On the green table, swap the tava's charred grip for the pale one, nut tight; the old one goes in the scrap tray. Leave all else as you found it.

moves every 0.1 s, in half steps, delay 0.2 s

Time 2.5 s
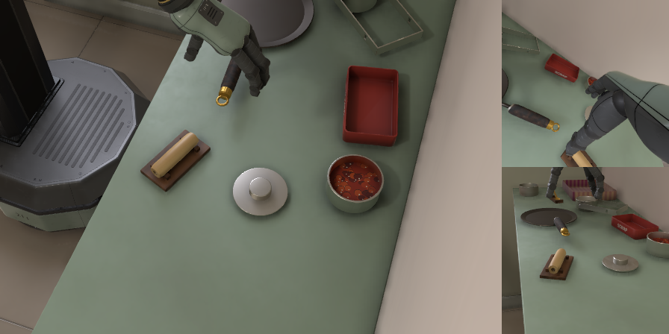C558 R489736447500600500594500465115t519487648i527625649m505626650r484626645e408722507

hold
R500506500
R500518500e500518500
R500534500e500536500
R500546500e500544500
R500552500e497544503
R500546500e497542503
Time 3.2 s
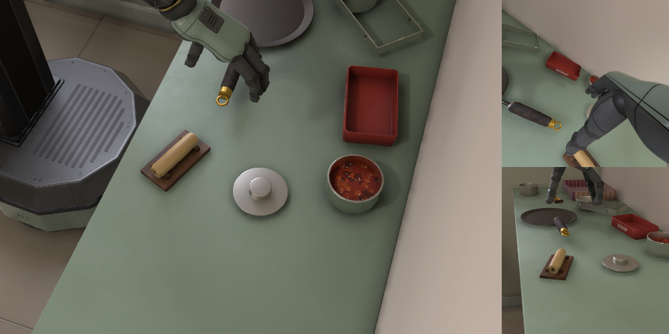C558 R489741447500600500594500465115t519487648i527625649m505626650r484626645e408726507

R500538500e500540500
R500536500e501540499
R500540500e500542500
R500532500e503540497
R500518500e503528497
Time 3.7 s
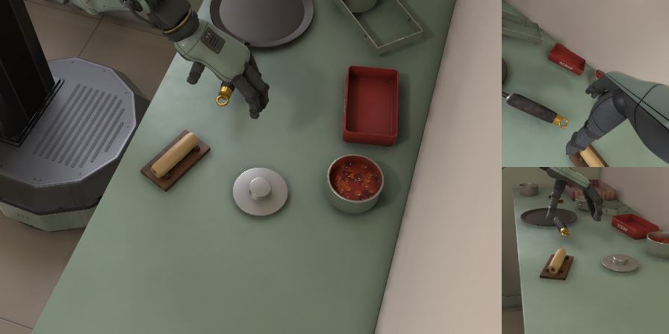C558 R489754447500600500594500465115t519487648i527625649m505626650r484626645e408738507

hold
hold
hold
hold
hold
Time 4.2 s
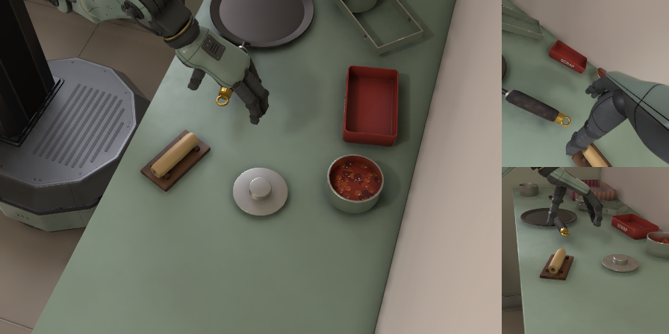C558 R489757447500600500594500465115t519487648i527625649m505626650r484626645e408743507

Rm500498500
Ri497500500m500477498r500488501
Ri495500500m501448482r500451492
Ri493500499m502437455r502431465
Rm502456451r503443438
Rm502482466r504475447
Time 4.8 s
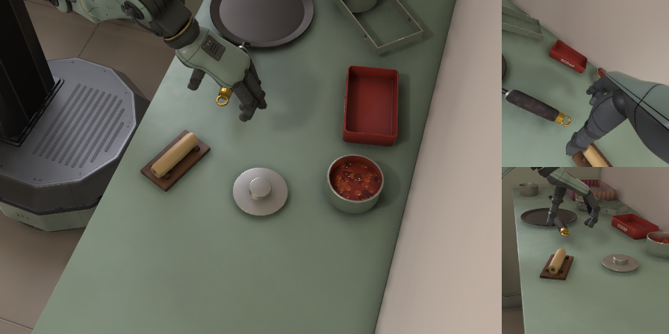C558 R489757447500600500594500465105t519487648i524625649m505597645r484605646e408743507

Rm501496487r501495472
Rm500498492
Ri500501500m500500494
R500500503499498504500t500503501i500497500m500500496
R501500507496498510500t500507501i500493500
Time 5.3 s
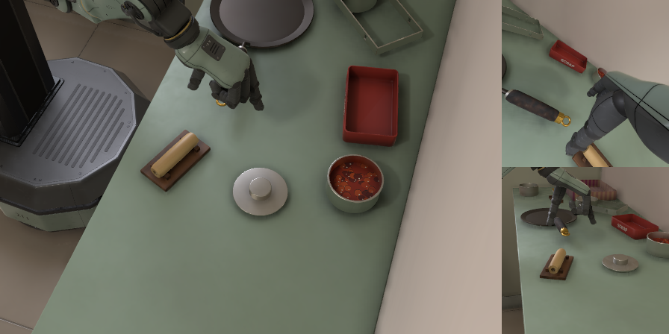C558 R489757447500600500594500465080t520487647i520621650m508552592r487548580e408744507

R504500516491496517500t500510501i500491500
R507500524489492525500t500511500i500491500
R508500528487490530500t500510500i500491500
R508500528486488531500t500510500i500490500
R508502528484488532500t500510500i500489500
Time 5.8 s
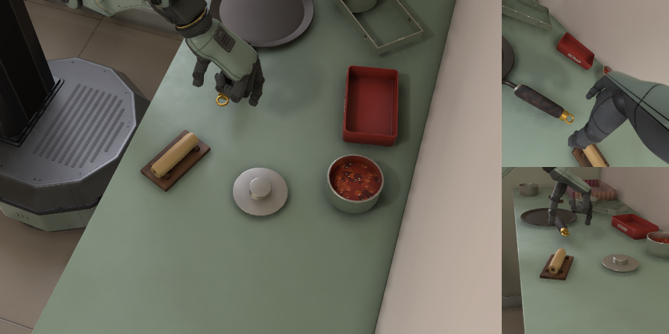C558 R489757451485599493594512469062t520500649i520609650m508553590r487548580e413742508

R508502528484490532500t500511500i500489500
R507504530484490532500t500511500i500489500
R506502528484490532500t500510500i500490500
R506502523487492527500t500510500i500495500
R504502516491494520500t500510500i500495500
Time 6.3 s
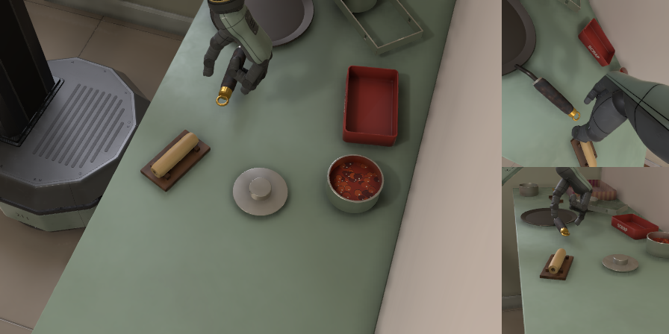C558 R490757458457587477590537475037t520516649i520592650m508553590r487548580e423738513

R501500510497496511500t500505499i500492499m500500499r500500499
Rt502523494i504472492m500500497r500500497
R500500500500500500500t500499500i499500500m500500501r500501500
Rt500503500i500500501m500500501r500501500
Rt499491502i498514503m500500502r500500501
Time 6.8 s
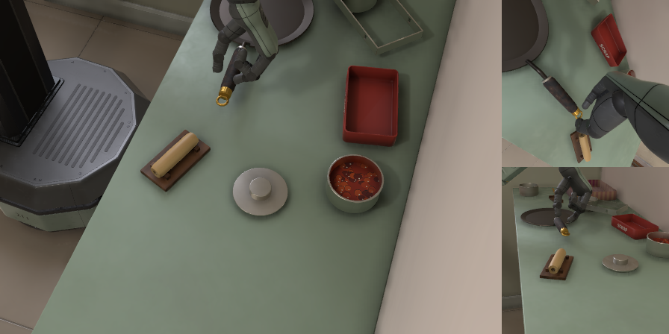C558 R490757461448580471585547477006t521536646i522570646m508552587r487548578e428735517

Ri499507501
hold
R501504499500500503500t500498501
R503508497501500507500
R509516494503500514500
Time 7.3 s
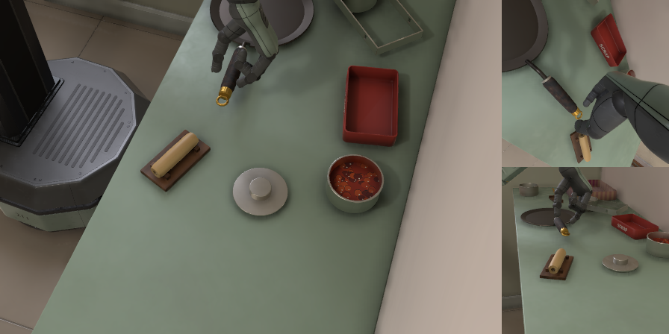C558 R490757461447580471585547476022t519528648i520585650m508552590r487548579e428735517

R514526492506500520500
R517530492507500524500
R511532492507500527500
R504528493507498527500
R497522494507498527500
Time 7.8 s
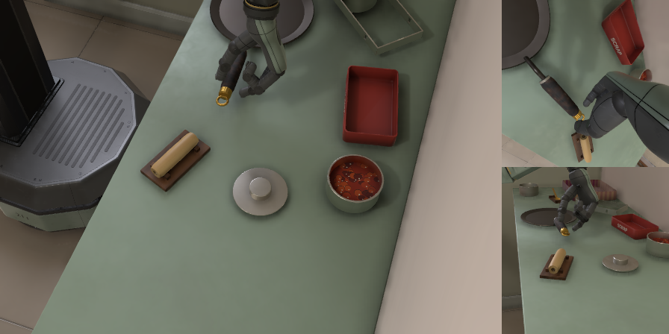C558 R493763459434570475575563479023t519527649i520585650m508552590r487548579e435729514

R492520494506500525500
R490518496507500524500
R490516496507498521500
R493512496504498516500
R496508499501500510500
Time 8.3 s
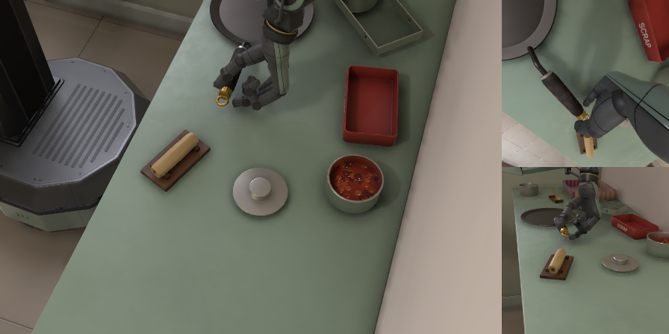C558 R490768457418553479556581484023t519527649i520585650m508552590r487548579e444714510

hold
R500500500
hold
hold
R499500501t500504500i500497500
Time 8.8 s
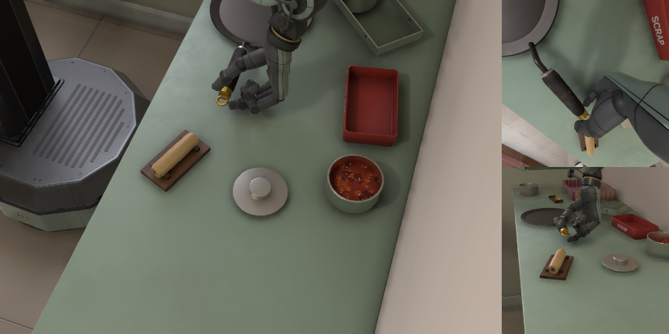C558 R489770457415548479551585486023t519527649i520585650m508552590r487548579e448707508

R497498503t500506500i500495500
R497498503t500506500
Rt500505500i501495500
Rt500505500i501495500
Rt500500499i501495500
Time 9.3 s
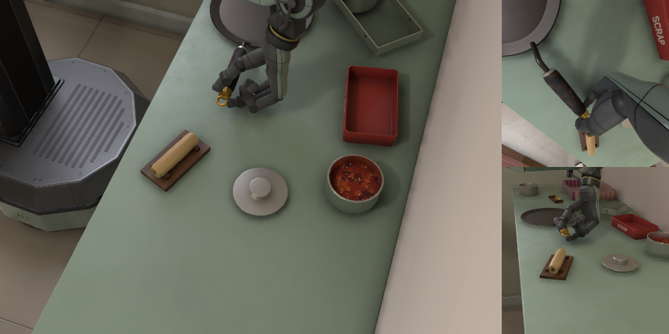C558 R489770457415548479551585486014t520533649i520580650m508552590r487548579e447709509

Rt500499499i500495500
R500500500501498499500i500495500
R500500500500498492500i499500500
R499498499496500484500t501507499i501494498m500500499r500500499
R496496501494502480500t501513497i502490496m500499496r500500496
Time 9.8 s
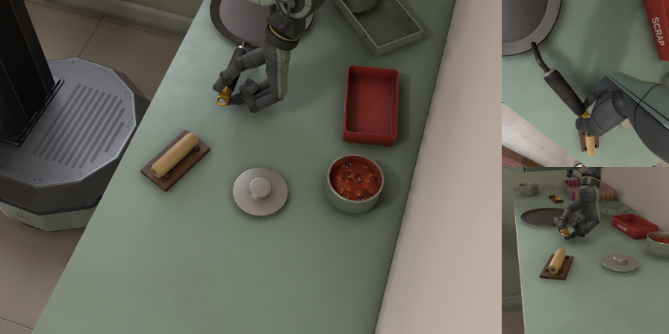C558 R489769457416549479552584486012t520533648i521574651m508552590r487548579e447709509

R496496501494500477500t501517496i502486495
R496496501494500475500t501517495i502484494m500500496r500500496
R494496500493500473500t502519495i503482494m500500496r500500497
R494496500492500469500t502521494i504480493m500500496r500500497
R494496500492500466500m500500496r500501497
